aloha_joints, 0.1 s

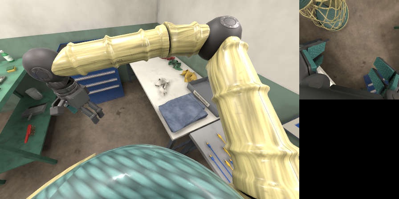R joints 112 -19 100 110 111 85 -51, 236 373 361, 0 0 -100, 0 100 0, 112. Torso joints 686. Base. Head 24 49. Camera 124 31 732, 60 27 -75, 40 -92 0
[1.962, -0.329, 1.740, 1.913, 1.933, 1.480, -0.884, 1.00, 0.686, 0.000, 0.000, 0.000, 0.414, 0.850]

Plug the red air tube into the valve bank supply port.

[1.966, -0.334, 1.741, 1.912, 1.933, 1.480, -0.880, 1.00, 0.686, 0.008, 0.000, -0.011, 0.415, 0.850]
